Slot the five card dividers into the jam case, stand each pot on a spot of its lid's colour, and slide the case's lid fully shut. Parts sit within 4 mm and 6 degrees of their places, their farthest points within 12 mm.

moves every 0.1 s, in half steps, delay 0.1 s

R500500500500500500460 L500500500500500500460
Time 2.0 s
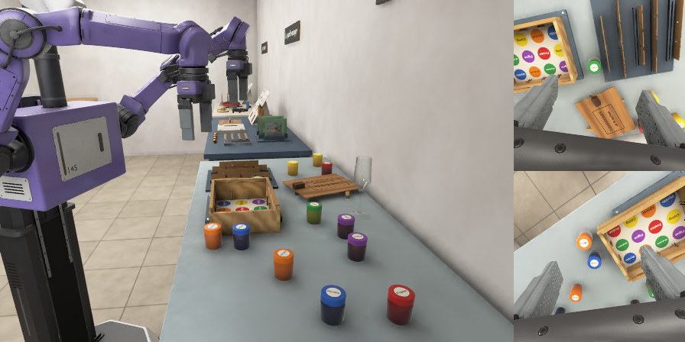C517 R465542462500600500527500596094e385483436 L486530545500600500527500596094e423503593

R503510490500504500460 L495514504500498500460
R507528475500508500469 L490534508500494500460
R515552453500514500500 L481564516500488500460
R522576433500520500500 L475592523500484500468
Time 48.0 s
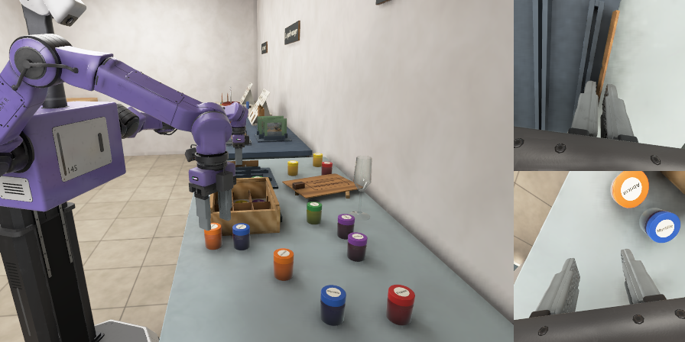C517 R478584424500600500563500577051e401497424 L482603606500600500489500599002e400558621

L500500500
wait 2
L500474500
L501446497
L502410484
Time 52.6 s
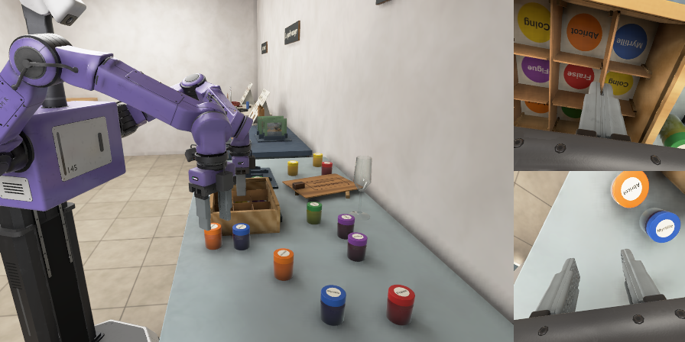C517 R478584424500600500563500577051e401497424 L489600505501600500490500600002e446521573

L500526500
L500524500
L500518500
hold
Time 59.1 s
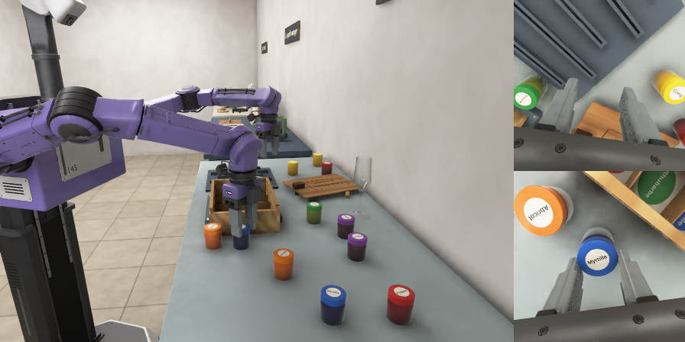C517 R493599443500600500564500577043e416525417 L513585570501600500576499565051e434531599

Re502556458
Re502560462
Re500562468
Re500566474
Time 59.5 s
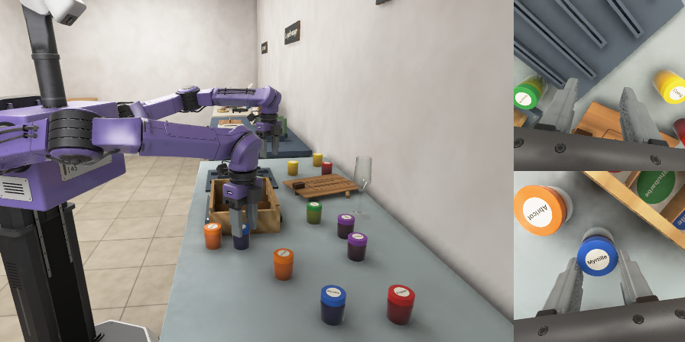C517 R493599443500600500564500577043e416534411 L513585570501600500576499565051e434531599

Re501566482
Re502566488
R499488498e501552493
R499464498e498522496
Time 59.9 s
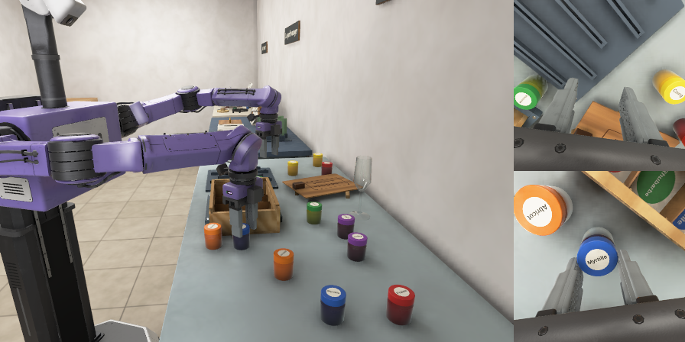C517 R493599443500600500564500577043e417541409 L513585570501600500576499565051e434532599

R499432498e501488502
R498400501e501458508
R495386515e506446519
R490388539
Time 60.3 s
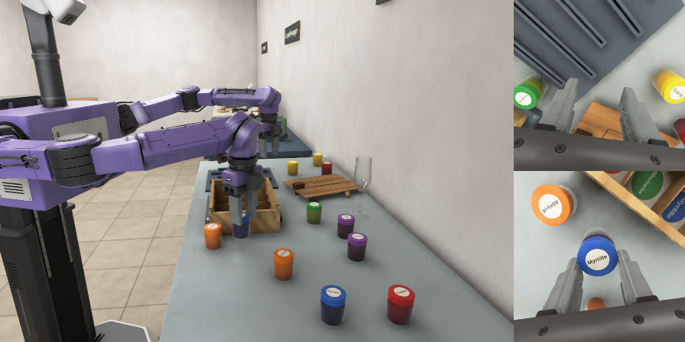C517 R493588443500600500564500577043e417542409 L513585570501600500576499565051e434531599

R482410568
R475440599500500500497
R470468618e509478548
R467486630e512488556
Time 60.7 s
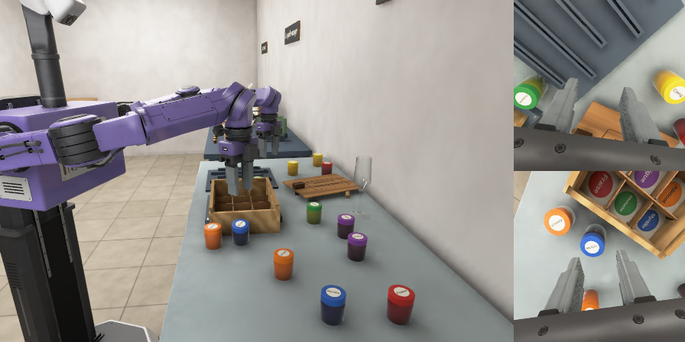C517 R490574456500600500564500577040e418533415 L513584570501600500576499565051e434531599

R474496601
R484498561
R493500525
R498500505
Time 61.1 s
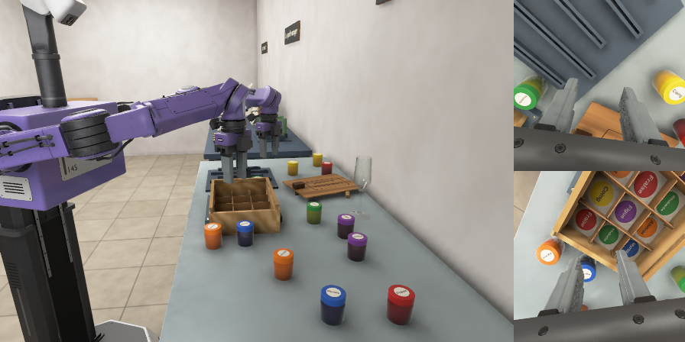C517 R487574469500600500564500577040e419532421 L513585570501600500576499565051e434531599

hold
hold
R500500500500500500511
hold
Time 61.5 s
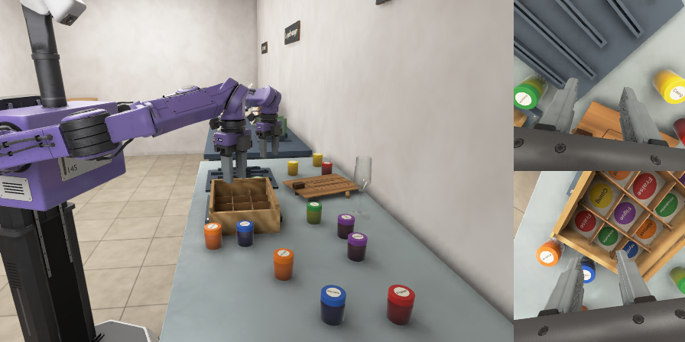C517 R487574469500600500564500577040e419532421 L513585570501600500576499565051e434531599

hold
hold
hold
R503504490
R509512475
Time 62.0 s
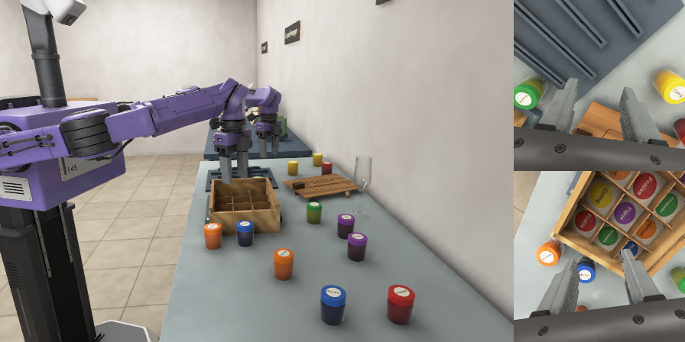C517 R487574468500600500564500577051e419532421 L513585570501600500576499565051e434531599

R518526449
R528538426
R535546412
R536548408e501536476
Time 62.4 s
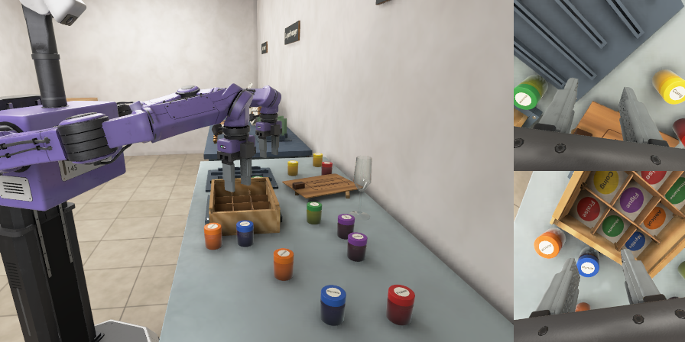C517 R490578461500600500564500577051e418534418 L513585570501600500576499565051e434531599

R531546418
R524544438
R516544459
R509544479
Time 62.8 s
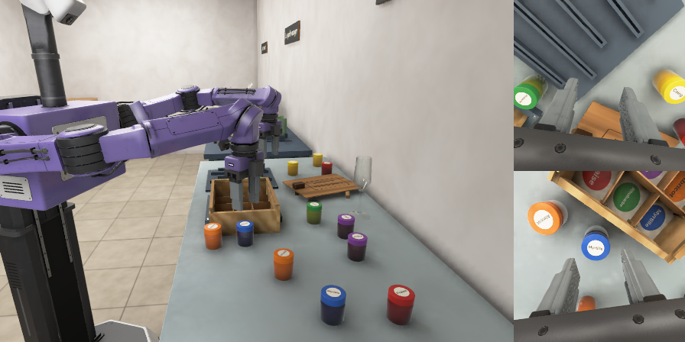C517 R495586448500600500564500577051e418540415 L513585570501600500576499565051e434531599

R503536490
hold
R500510500500498500500
hold
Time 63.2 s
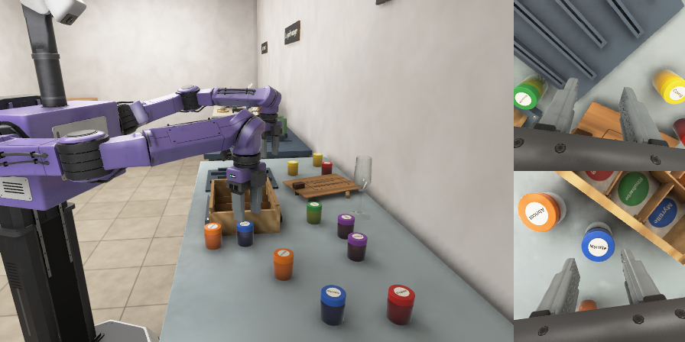C517 R496591447500600500564500577051e418542414 L513585570501600500576499565051e434531599

hold
hold
R500500500
R500510500
R500520500
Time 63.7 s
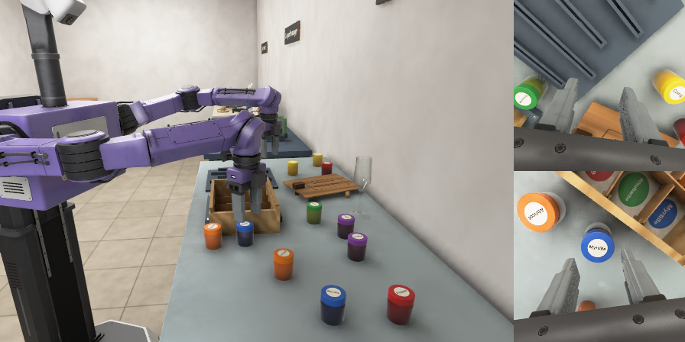C517 R496591447500600500563500577051e418542414 L513585570501600500576499565051e434531599

R500532500
R500536500
R498536501
R497532499
